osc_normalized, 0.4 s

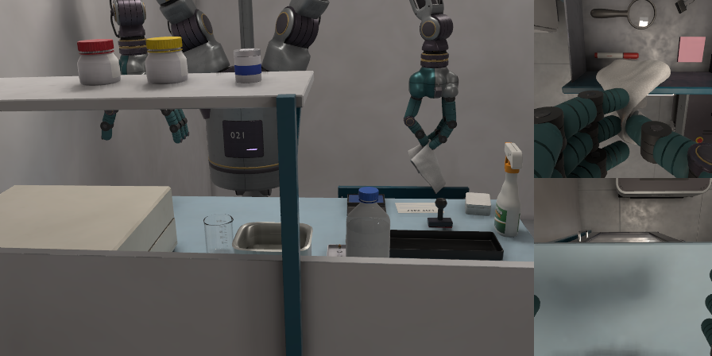R 554 -225 223, 0 0 -100, 0 100 0, 202, tips 0 -119 232, 37 116 235, 0 116 235, -37 116 235. L 315 649 133, 0 0 -100, 0 -100 0, 3, tips 0 18 231, 37 -5 233, 0 -13 235, -37 -4 233. Camera 2115 396 623, -93 -15 -33, -14 99 -4

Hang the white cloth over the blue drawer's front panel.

[0.000, 0.001, 0.000, 0.000, 0.000, 0.000, -1.00, 0.000, 0.000, 0.000, 0.000, 0.000, 0.000, 0.000, 0.000, 0.000, 0.000, 0.000, 0.000, -0.016, -0.257, -0.236, 0.000, 0.000, 0.000, 1.00, 0.000, 0.000, 0.000, 0.000, 0.000, 0.000, 0.000, 0.000, 0.000, 0.000, 0.000, 0.000]
